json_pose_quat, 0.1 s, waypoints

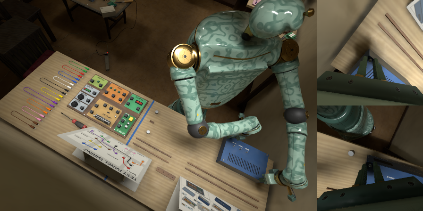R 314 106 89, 0 1 -100, 8 100 1, 18. L 573 205 89, 0 0 -100, -14 -99 0, 18. Base. Camera 503 -464 1034, -42 16 -89, 16 98 10
{"right": {"position": [0.314, 0.106, 0.089], "rotation": [0.001, 0.042, 0.999, 0.003], "gripper": 0.018}, "left": {"position": [0.573, 0.205, 0.089], "rotation": [0.001, 0.997, -0.071, 0.001], "gripper": 0.018}, "base": [0.000, 0.000, 0.000]}

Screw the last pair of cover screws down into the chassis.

{"right": {"position": [0.314, 0.105, 0.090], "rotation": [0.001, 0.040, 0.999, 0.003]}, "left": {"position": [0.573, 0.204, 0.089], "rotation": [0.002, 0.998, -0.068, 0.002]}, "base": [0.000, 0.000, 0.001]}
